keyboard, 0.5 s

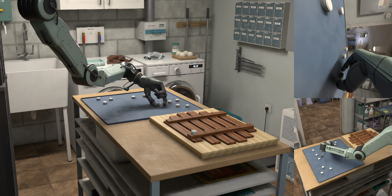R 69 547 1877, 35 66 -67, 90 -4 44, 21, tips 19 27 149, 20 82 150, 8 52 89, -13 48 79. Base. Camera 568, 0 27 96, 100 0 0

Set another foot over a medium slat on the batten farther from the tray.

> d1 r7 s1 i6 j3 x3 thumb 0 1 0
